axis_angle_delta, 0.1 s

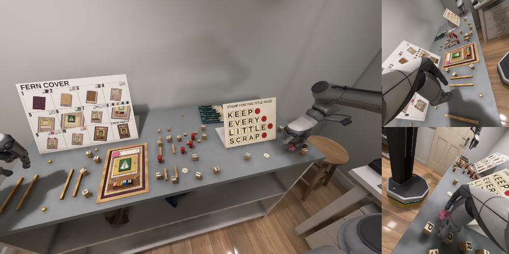R 466 -554 25, -14 2 -99, 2 100 2, 17, tips 16 27 122, 18 72 124, 7 48 72, -11 45 65. L 500 419 153, 0 0 -100, -50 87 0, 11, tips 15 -31 134, 17 -69 136, 7 -47 80, -11 -44 71. Base. Head -13 41. Camera 136 -20 540, 73 -17 -66, -23 -97 0

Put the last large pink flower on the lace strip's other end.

right position: 0.1 0.3 1.2; gripper: 0.1; thumb: 0.0 0.3 -0.1; index: 0.0 -0.4 -0.1; middle: 0.0 0.0 0.0; ring: 0.0 0.0 0.0
left position: 0.0 0.0 0.0; rotation: -0.95 0.31 -0.06 0.1; gripper: 1.1; thumb: -0.1 0.0 0.0; index: 0.0 0.0 0.0; middle: -0.1 0.0 0.0; ring: 0.0 0.0 0.0
base: 0.0 0.0 0.0
